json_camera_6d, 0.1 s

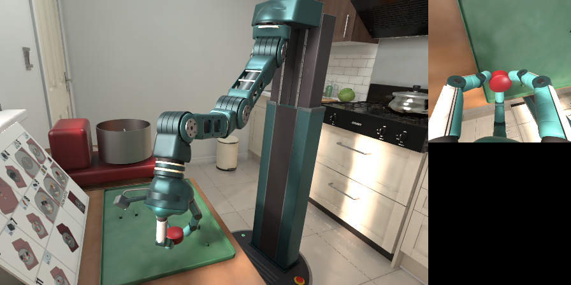R -90 204 561, 1 86 50, 23 -49 84, 37, tips 0 -26 152, 23 14 152, -23 13 152. Base. Camera 445, 4 -95 -31
{"arm": {"position": [-0.090, 0.204, 0.561], "rotation": [-0.972, -0.112, 0.206, 0.234, -0.490, 0.840], "gripper": 0.037, "thumb": [0.000, -0.026, 0.152], "index": [0.023, 0.014, 0.152], "middle": [-0.023, 0.013, 0.152]}, "base": [0.000, 0.000, 0.000]}

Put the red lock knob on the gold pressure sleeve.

{"arm": {"position": [-0.089, 0.185, 0.555], "rotation": [-0.972, -0.113, 0.205, 0.234, -0.490, 0.840], "gripper": 0.021, "thumb": [0.000, -0.015, 0.148], "index": [0.009, 0.006, 0.146], "middle": [-0.009, 0.005, 0.146]}, "base": [0.000, 0.000, 0.000]}
